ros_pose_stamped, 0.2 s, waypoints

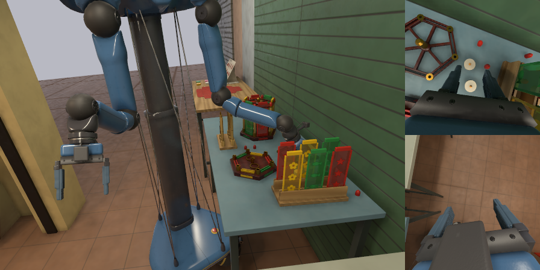R 424 -426 1097, 44 -27 -85, -18 -96 21, 94. L 424 485 853, 19 49 -85, 95 -32 3, 51. Base. Camera 995 -378 1447, -79 44 -42, 52 85 -9
right_pose: {position: {x: 0.4239, y: -0.4265, z: 1.0974}, orientation: {x: 0.961, y: -0.061, z: 0.239, w: 0.127}}
right_gripper: {position: 0.0940}
left_pose: {position: {x: 0.4242, y: 0.4851, z: 0.8530}, orientation: {x: -0.780, y: -0.563, z: -0.232, w: 0.147}}
left_gripper: {position: 0.0507}
base: {forward: 0.0000, left: 0.0000, turn_left: 0.000}

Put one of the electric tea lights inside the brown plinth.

right_pose: {position: {x: 0.4243, y: -0.4264, z: 1.0973}, orientation: {x: 0.962, y: -0.057, z: 0.236, w: 0.126}}
left_pose: {position: {x: 0.4223, y: 0.4940, z: 0.8273}, orientation: {x: -0.801, y: -0.529, z: -0.237, w: 0.153}}
base: {forward: 0.0001, left: 0.0000, turn_left: 0.000}
